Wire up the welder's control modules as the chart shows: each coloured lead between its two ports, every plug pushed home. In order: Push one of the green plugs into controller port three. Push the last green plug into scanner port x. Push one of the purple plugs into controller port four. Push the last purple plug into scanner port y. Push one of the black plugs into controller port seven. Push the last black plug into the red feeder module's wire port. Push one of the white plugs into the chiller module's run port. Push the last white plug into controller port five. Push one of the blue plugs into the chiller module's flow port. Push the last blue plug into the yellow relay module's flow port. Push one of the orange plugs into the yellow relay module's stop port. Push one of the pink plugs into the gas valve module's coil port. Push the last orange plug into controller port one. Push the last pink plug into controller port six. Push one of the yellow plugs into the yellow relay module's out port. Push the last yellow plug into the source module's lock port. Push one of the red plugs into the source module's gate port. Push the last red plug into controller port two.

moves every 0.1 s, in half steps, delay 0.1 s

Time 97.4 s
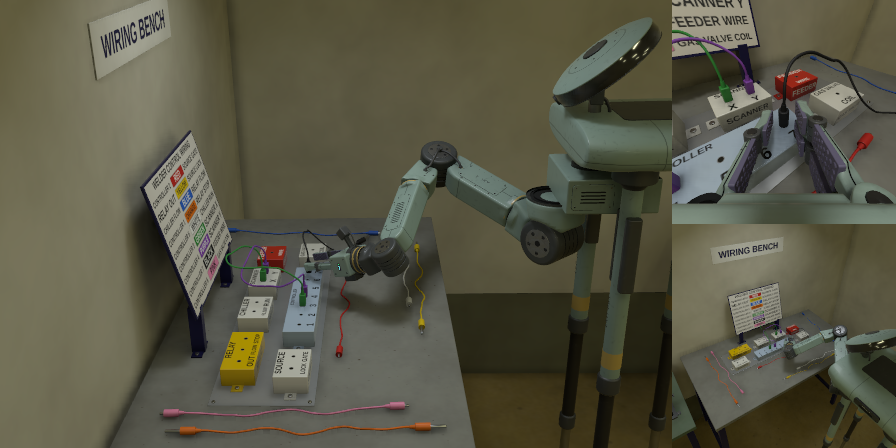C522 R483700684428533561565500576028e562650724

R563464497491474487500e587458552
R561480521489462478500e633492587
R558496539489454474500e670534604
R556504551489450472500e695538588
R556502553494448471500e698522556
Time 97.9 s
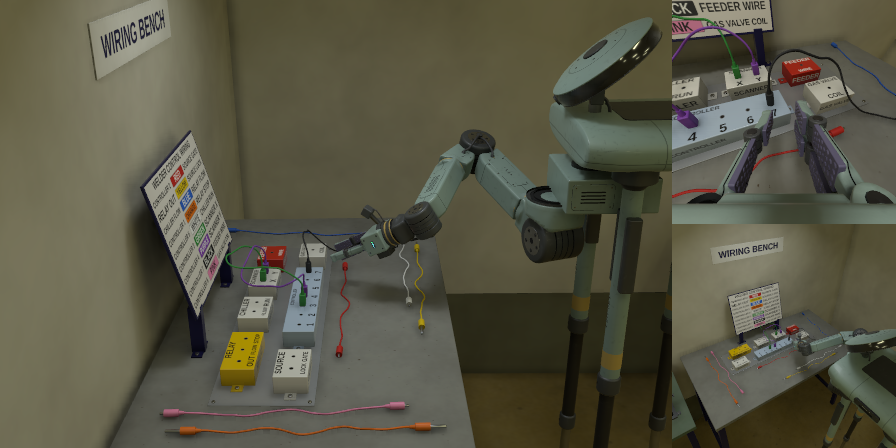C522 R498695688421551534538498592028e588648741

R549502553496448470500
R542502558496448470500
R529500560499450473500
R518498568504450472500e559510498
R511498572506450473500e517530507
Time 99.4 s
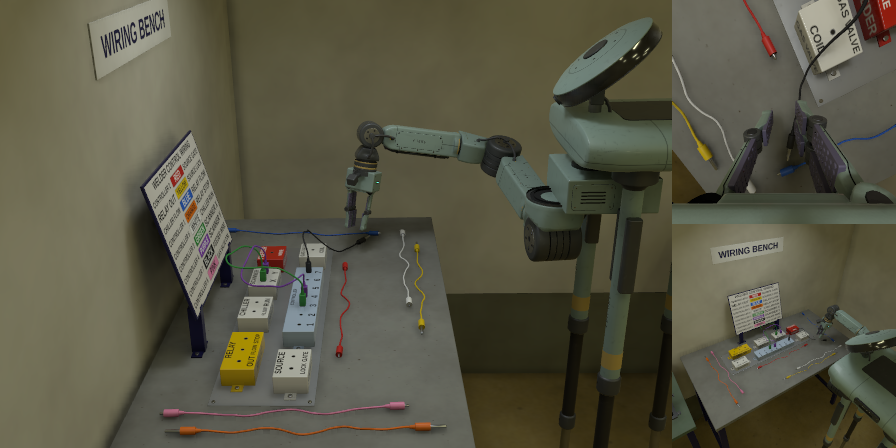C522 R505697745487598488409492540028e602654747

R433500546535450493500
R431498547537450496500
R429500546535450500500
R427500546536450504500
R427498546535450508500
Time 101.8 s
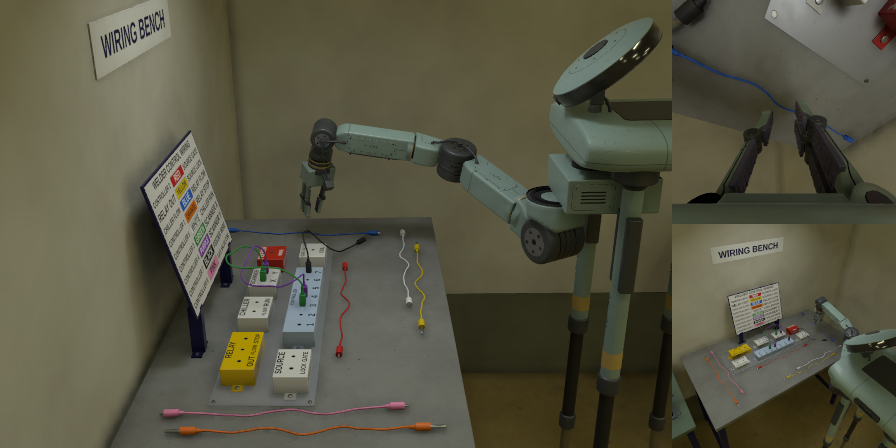C522 R478691769485596525410497457028e573650733

R509480507
R503494503
hold
hold
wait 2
R498500501
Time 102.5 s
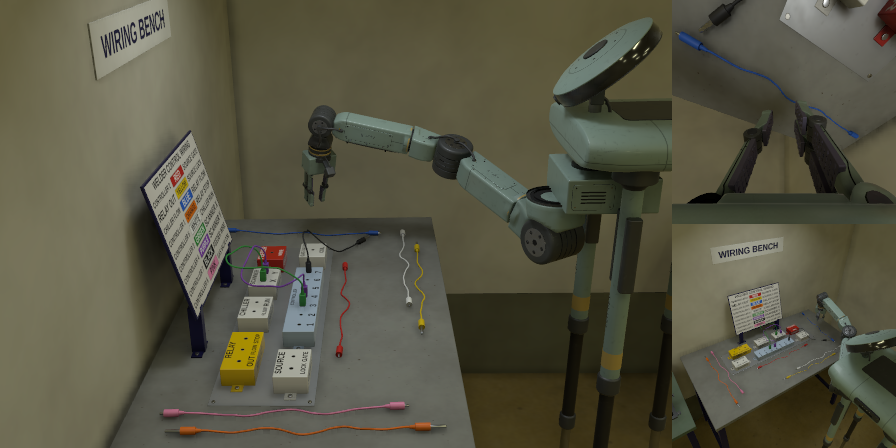C522 R479687770488596525409500458028e572648732

hold
hold
hold
B503497500
B513491500
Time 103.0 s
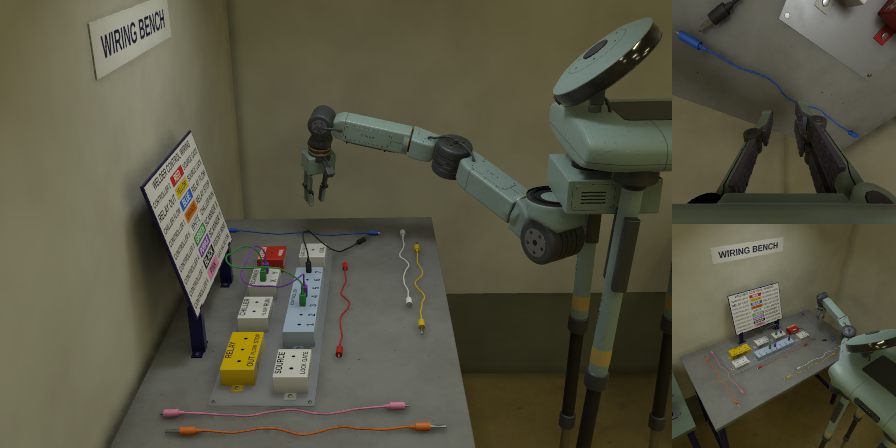C522 R479686771488596525409500458028e571649732

B526482499
B537474499
B542470499
R499504502 B541471499
B535475499
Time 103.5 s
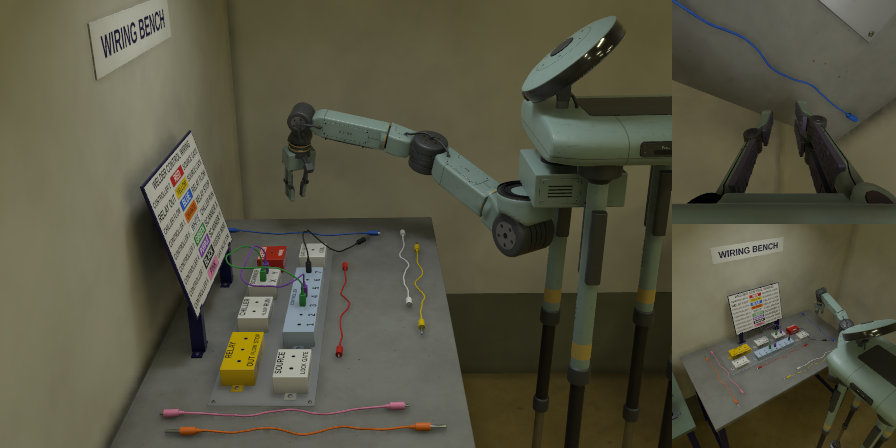C522 R461687786488596525409500458028e553649747

B526482499
B513491499
hold
hold
hold
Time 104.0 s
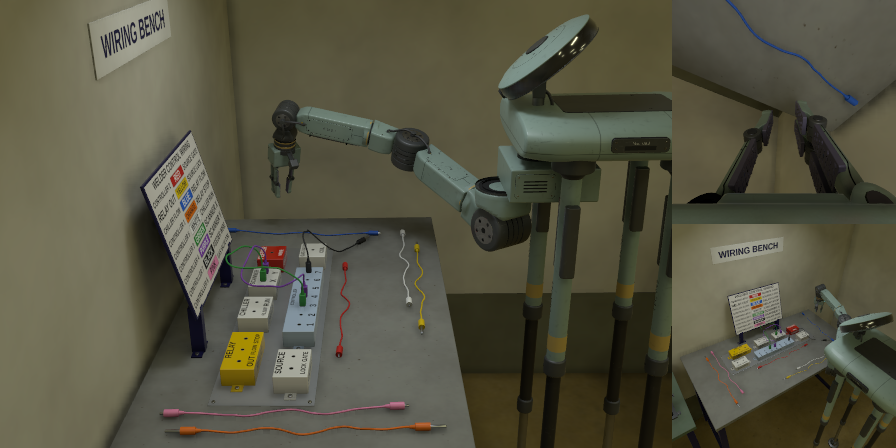C522 R455686792488596525409500458028e546649752

hold
hold
hold
R514516510493502496500
R527534522483506493500
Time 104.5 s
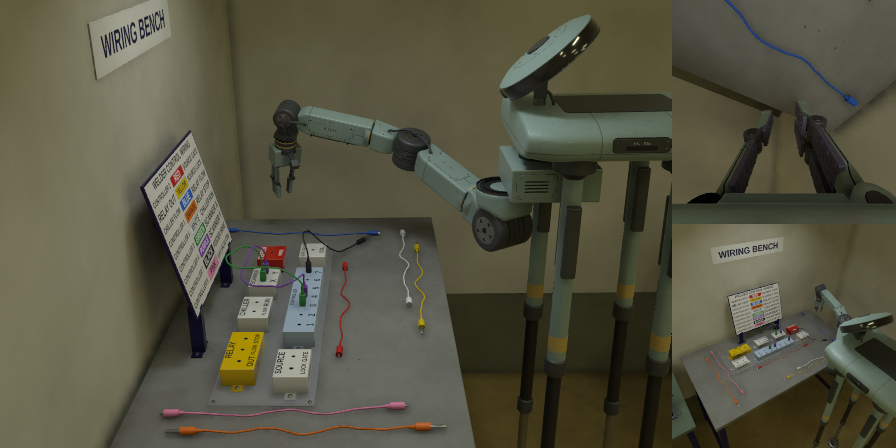C522 R456688792490597523409500459028e546649753

R528552525481506493500
R524560519485504494500
R516556511
R505542504498502499500
R502522501
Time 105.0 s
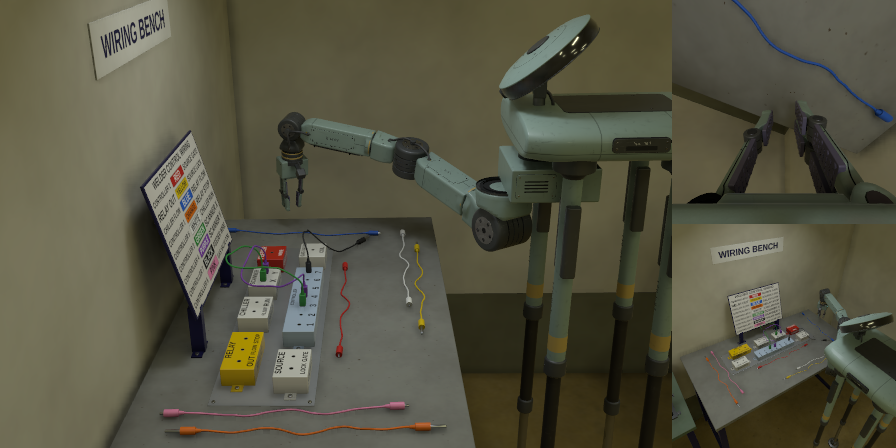C522 R461702797494599513407500462028e547657756

hold
hold
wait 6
R501500498
hold
hold
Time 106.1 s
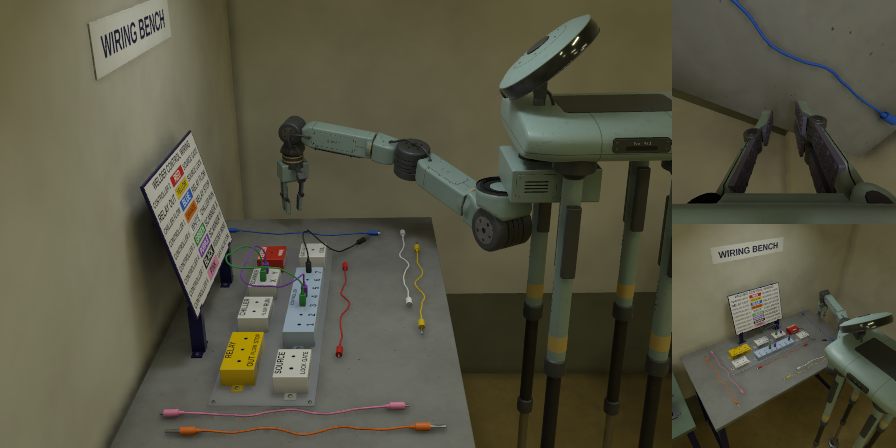C522 R461703796494599513407500462028e548657756

hold
R495478509
R493456519499500498500
R490452520
R491462516
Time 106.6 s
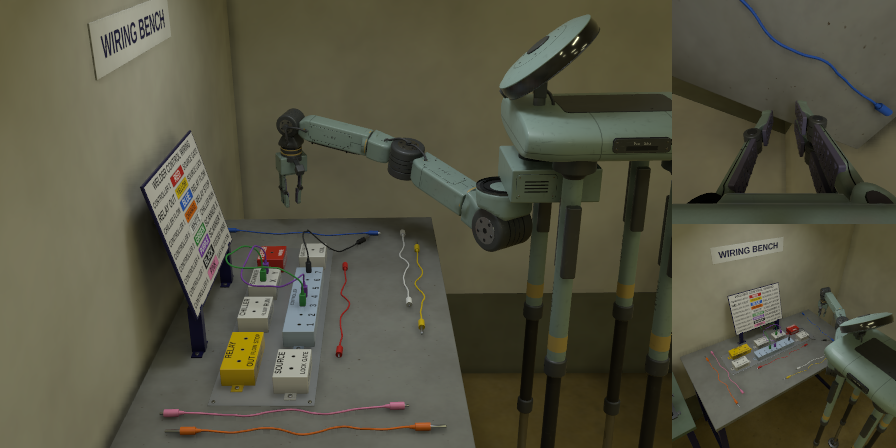C522 R460695800495599512407500462028e540655750

R497478510
hold
R499500502
hold
hold
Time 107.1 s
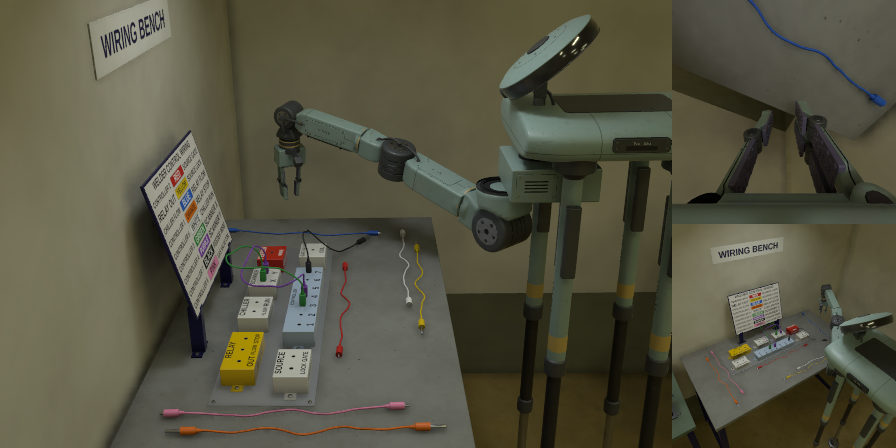C522 R459692801495599512407500462028e536654746

hold
hold
R506496493502510501500
R511490482504520501500
R517484476507528504500
R521482471507536504500
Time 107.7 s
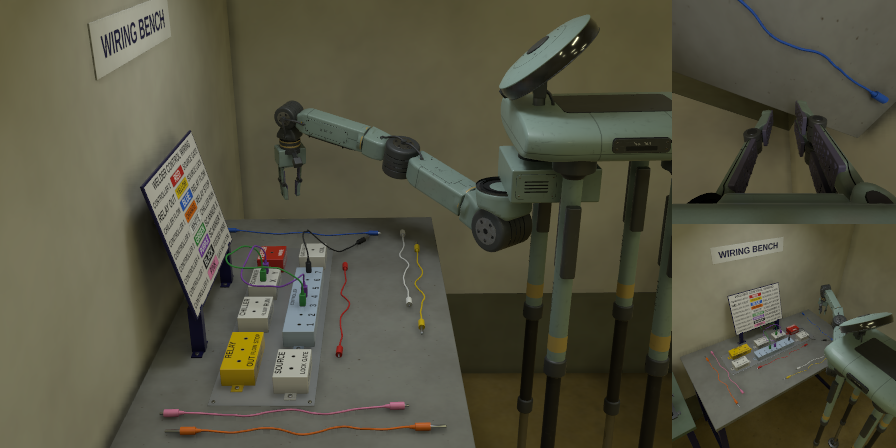C522 R461691798496599515404500472028e544651752

R523482471506536502500
R520484472506532500500
R515488477504526499500
R510492486502518501500
R506496493502510501500
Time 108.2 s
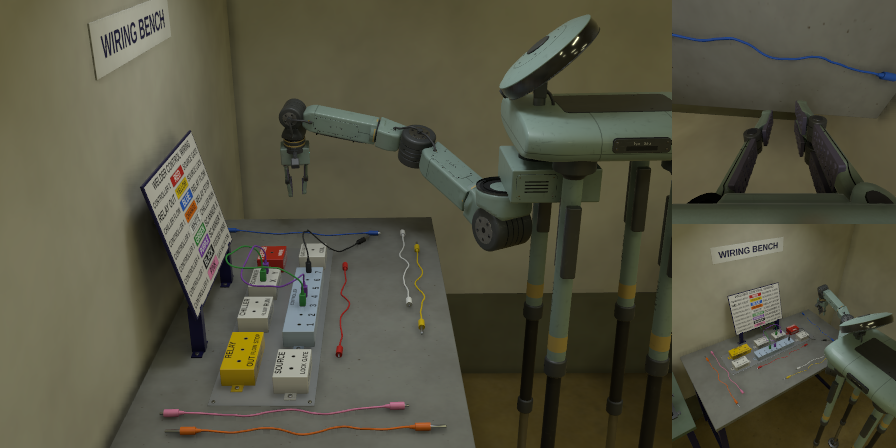C522 R466687791500597522400500501028e551647755

hold
hold
hold
B496503500
B487510500
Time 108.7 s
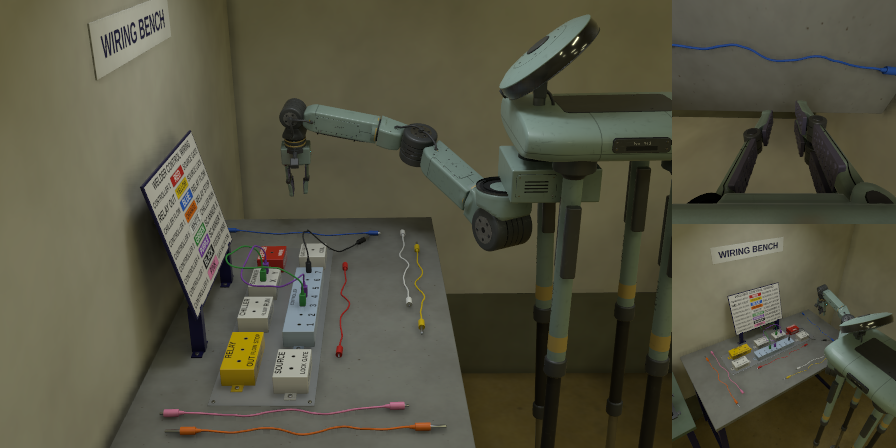C522 R467687791501597523400500504028e552646754

B474519500
B463526500
B457530501
B459530501
B464527500
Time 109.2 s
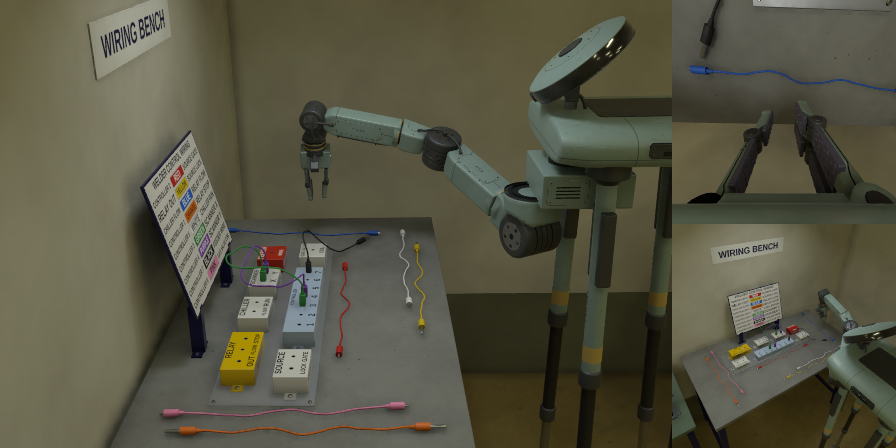C522 R483686777500597523400500503028e566646743

B474519500
B487509500
hold
hold
hold
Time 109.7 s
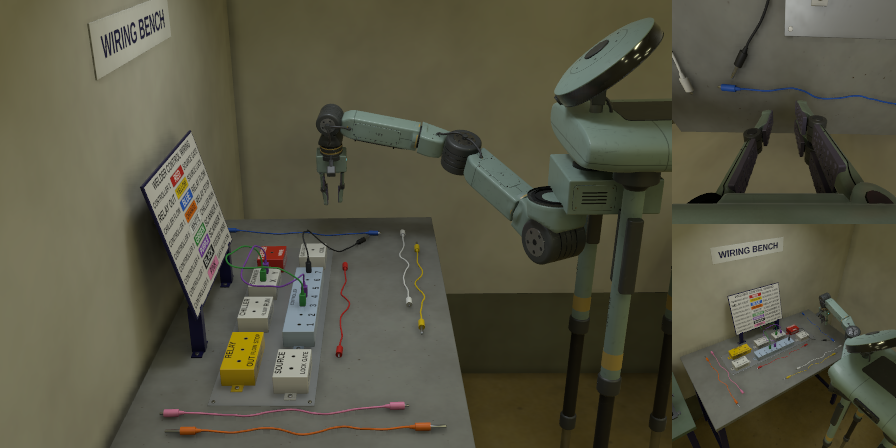C522 R491687770501597523400500503028e577646734

R501498498
hold
hold
hold
R513506491504512501500
R526514480505524504500
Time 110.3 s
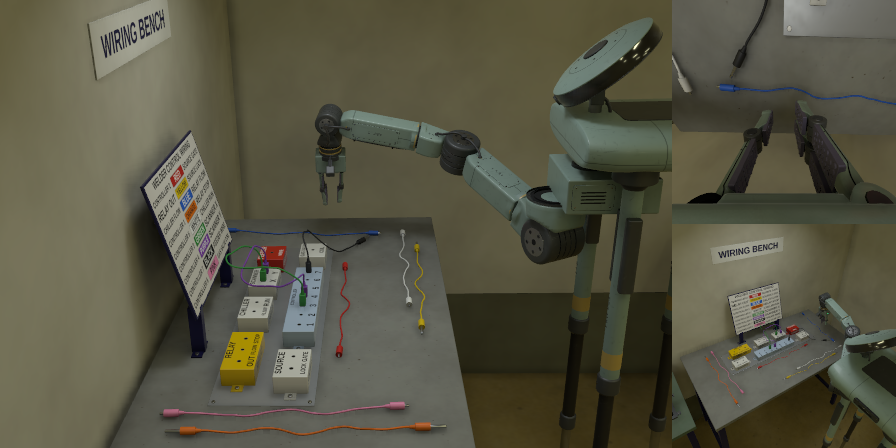C522 R492687769501597524400499507028e578646735

R539520472509536505500
R546524463511546505500
R551526460511550505500
R553530459512552503500
R548538464510546501500
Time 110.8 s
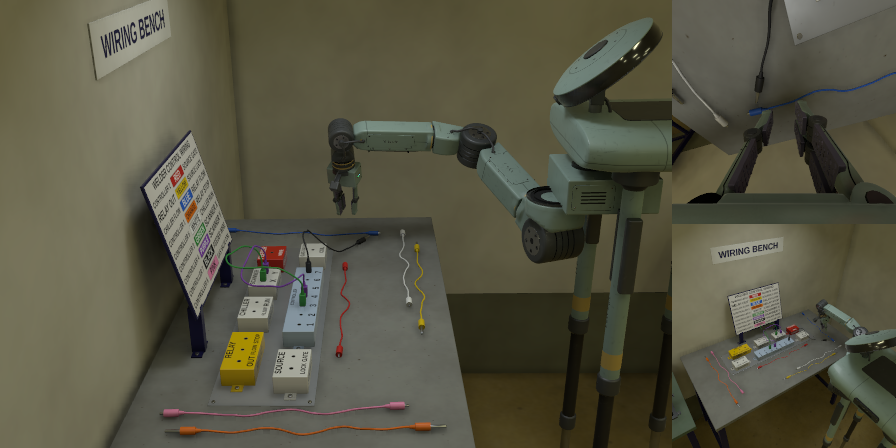C522 R504693760507595532410492542028e589644739

R540550468508540500500
R524550482504524499500
R508546494
R500526500
hold
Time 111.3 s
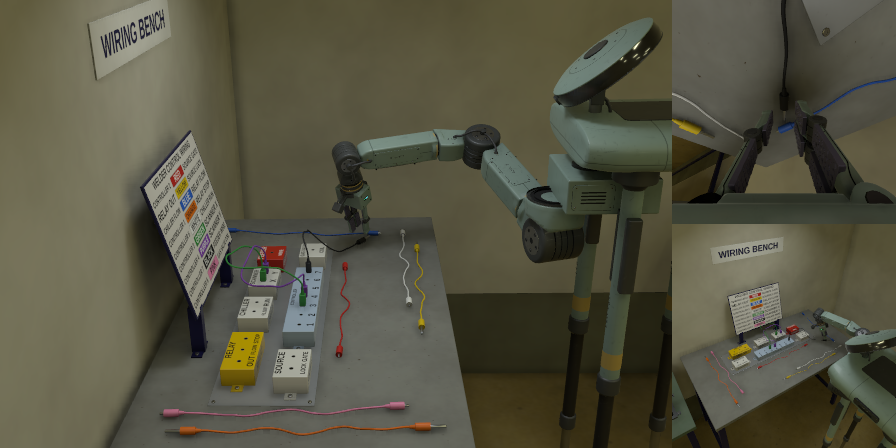C522 R511705755515593535422489562028e592645740

hold
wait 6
R499500502
hold
hold
hold
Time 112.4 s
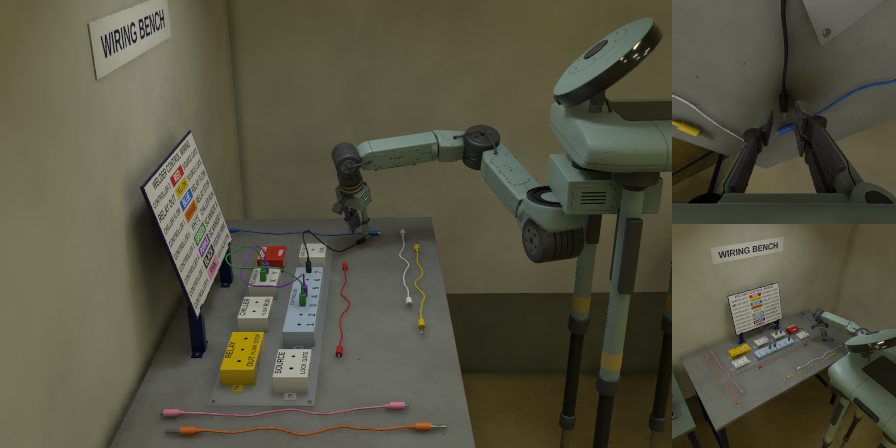C522 R511705755515593534422489562028e592645741

R498520501495500503500
R495540503492498506500
R496544505495498505500
R497532503497500503472
R498518501
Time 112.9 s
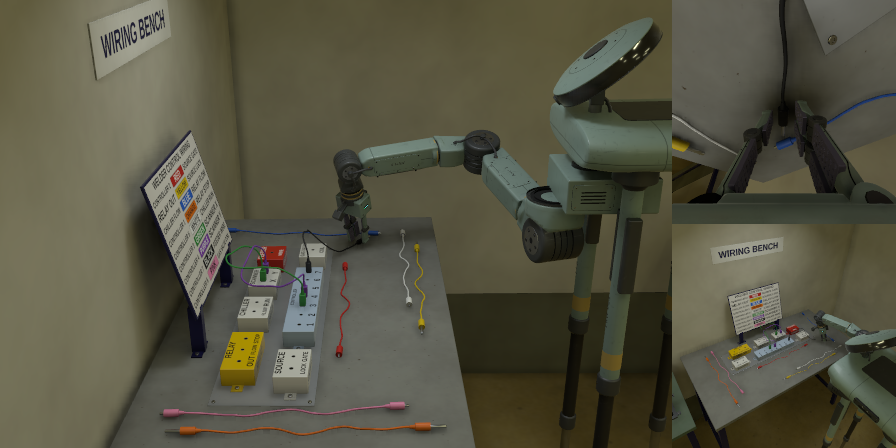C522 R510714756512595530422490562027e593650743

R500506500
hold
hold
hold
hold
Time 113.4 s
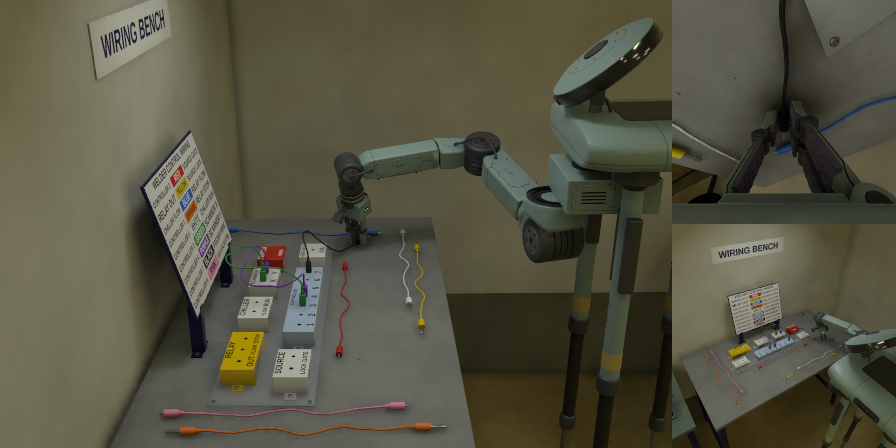C522 R510714756511595530422489562014e593651743

hold
R500472500493498502500
R501442496484500506500
R508424479475504514500
R516428457467508520500
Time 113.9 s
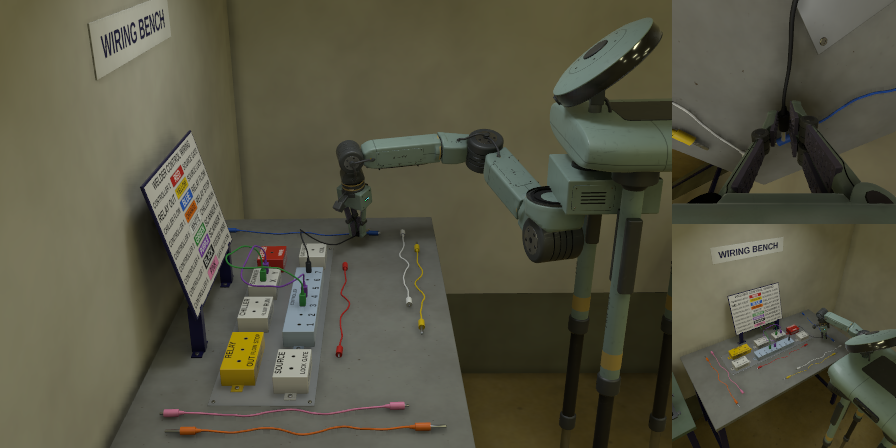C522 R510706755508597523423491563014e595649743

R517438434463514529500
R509452417459520534500
R490462418461522537500
R471466427461522537500
R446472441461524541500
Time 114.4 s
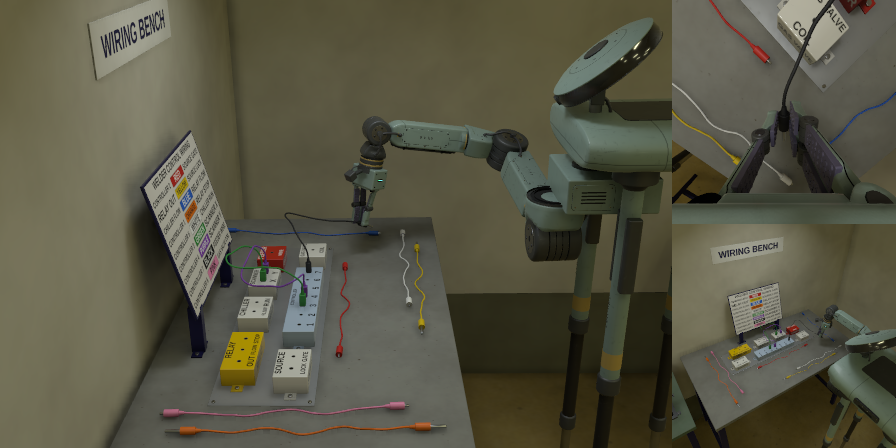C522 R509690734475596487438494578014e613652748

R422480459465524544500
R407486476468524547500
R399490484470524548500
R394488487473524551500
R393490489475526551500
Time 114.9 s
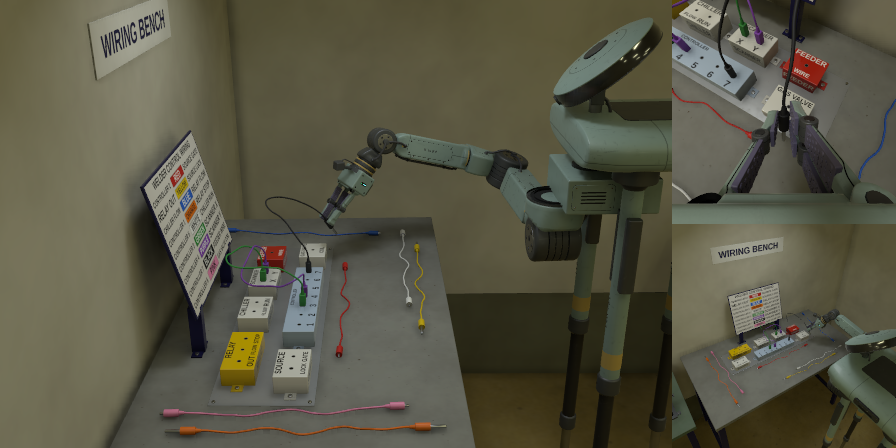C522 R488686727438574472457497590014e612665751

R391490488479526552500
R395494489482524551500
R402510485486520544500
R411528485491516533500
R439540487495508517500
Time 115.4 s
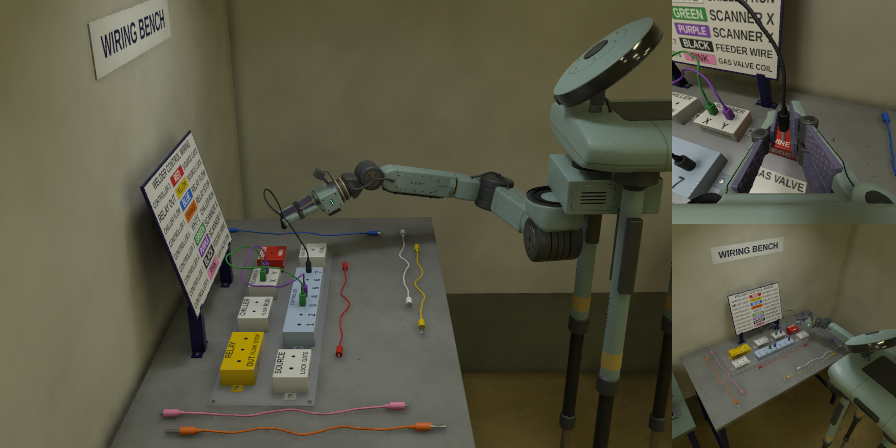C522 R457687724408534480478499598014e601684750

R473544492
R492528498
R498510499
hold
hold
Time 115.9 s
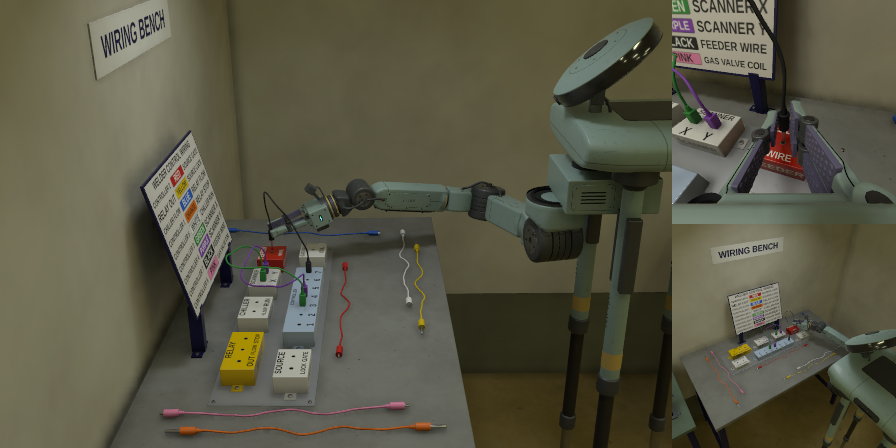C522 R454693723407531481479499598014e599688749

hold
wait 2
R498500499499500502500
R498504499499500504500
R498508499
R500510500
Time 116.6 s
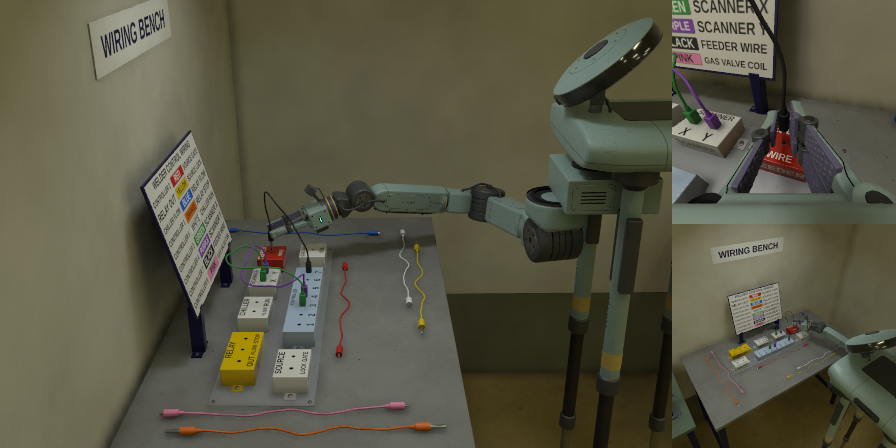C522 R453694723407530480479500598014e599689749

R500512500
R500512500
R500512500
R500512500
R500510500
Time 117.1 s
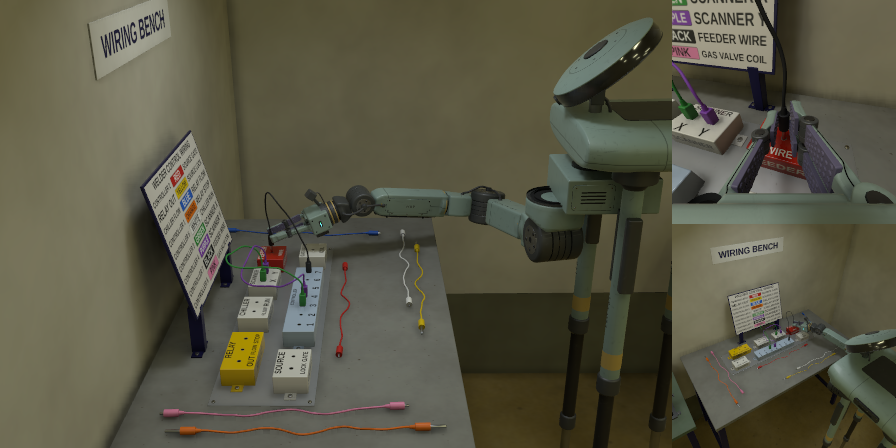C522 R453697723407530481479499598014e599691748

R500510500
R500514500
R500518500
R498520499
R498516499
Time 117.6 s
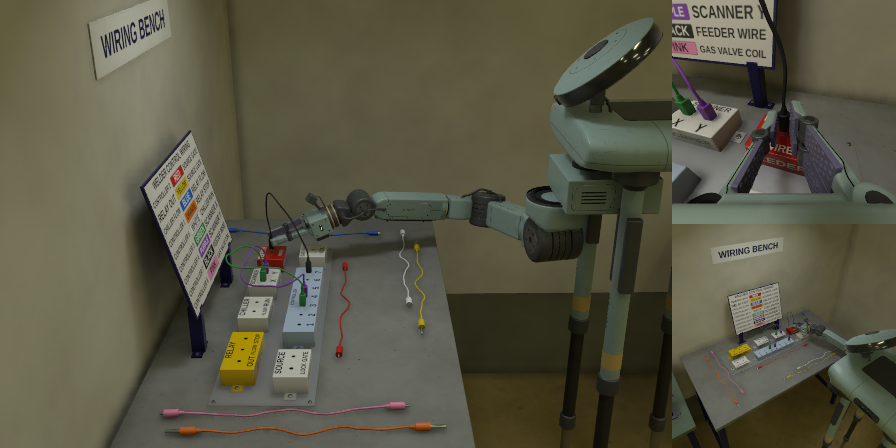C522 R453699723406529480479499598014e600693748

R498518499
R498522499501500498500
R498526499
R498530499
R498534499
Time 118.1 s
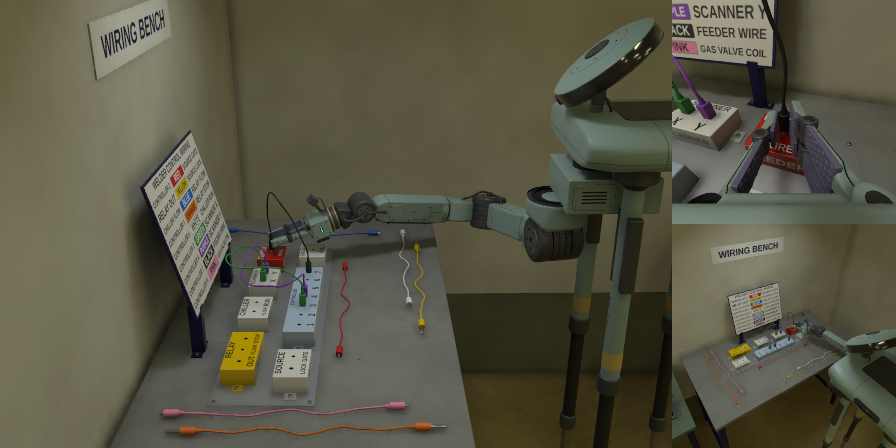C522 R453701723406527481480499598014e600695748

R498530499
R498522499
R498524499
hold
hold
hold
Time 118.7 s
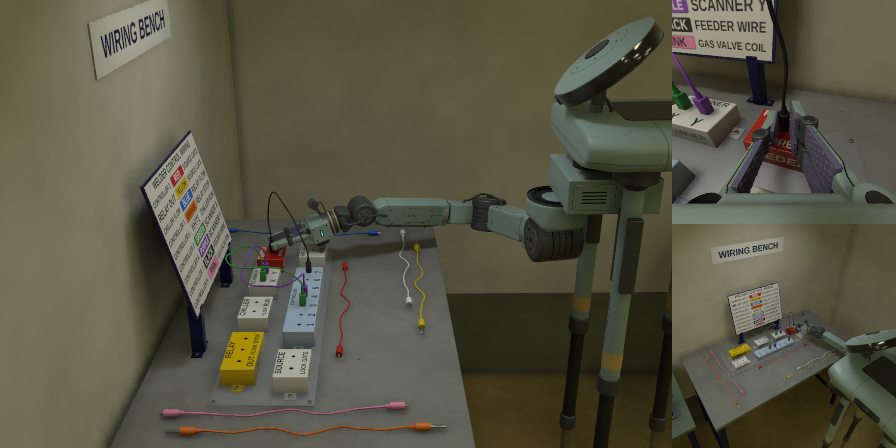C522 R453702723406527480479499598014e600696748

R498512499501500496500
R498502499500500500514
R500498500
hold
hold
hold
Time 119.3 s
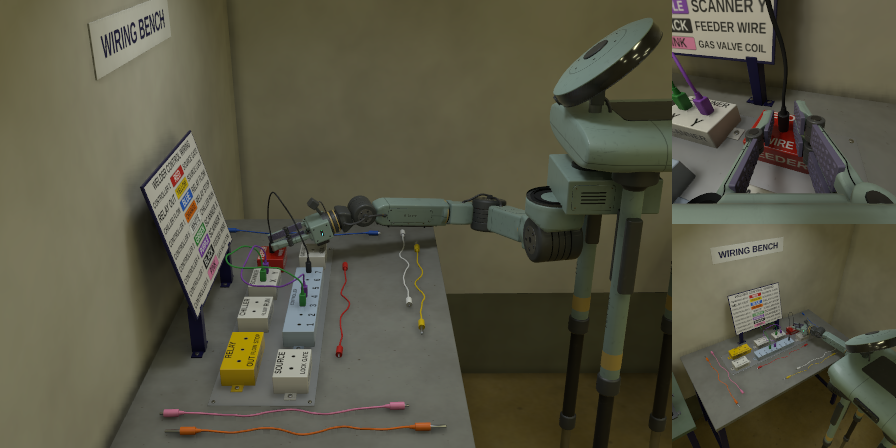C522 R453702723406527481479499598028e600696748

hold
R504498501
R524486505
R547474509500502500500
R573464508502510492500
R585466499503518482500
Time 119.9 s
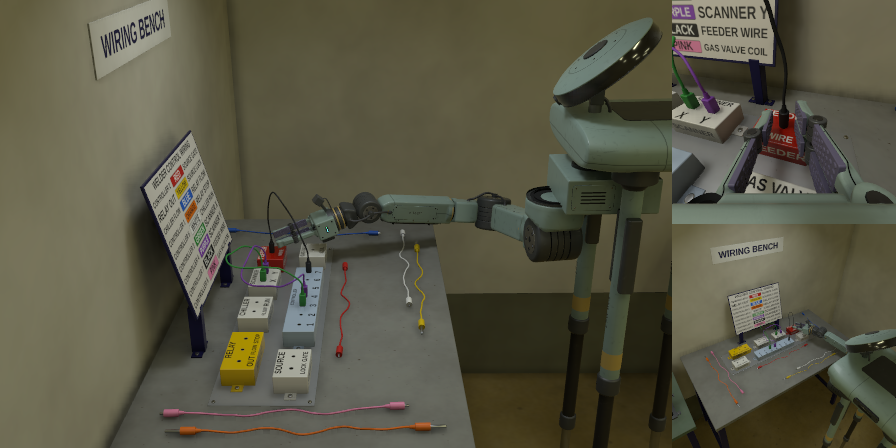C522 R459699724405527481480499598028e605696749

R586480489504530472500
R584496482504540464500e518446509
R583502480501544461500
R587502479499546460500
R585502478494544461500
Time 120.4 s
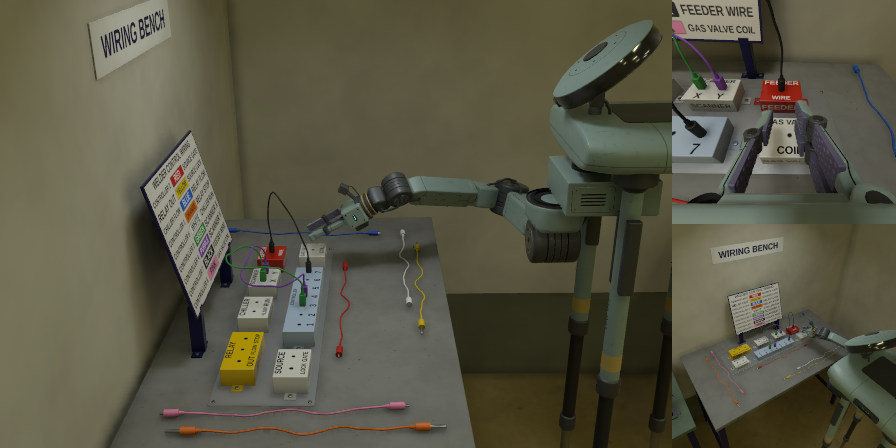C522 R485695721417554513514498599028e614681752

R586504476491544460500
R585504478489544459500
R583504478486544461500
R586504474482546462500
R583504471479546465500e477434485
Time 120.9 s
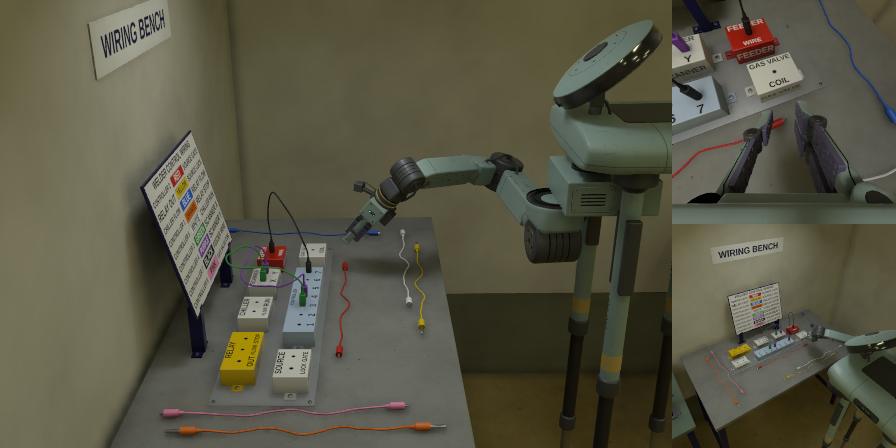C522 R508696715451581533551496586028e607663749

R572504464476546466500e478426481
R559502454476544468500e470444481
R541504443471544469500e464442473
R526502430468546472500e456452473
R512500420467546476500
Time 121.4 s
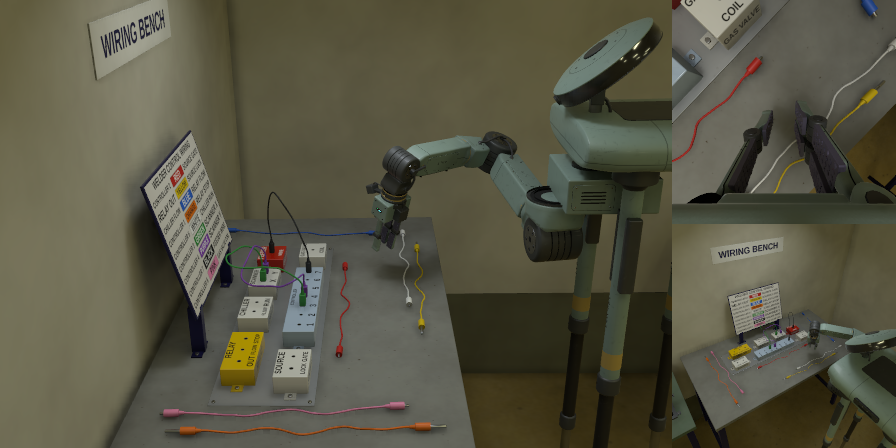C522 R524697704486595526579494562028e602649745

R504502414467544478500
R505502416466544482500
R511500416463544485500
R521500417461546489500
R530504423463544492500
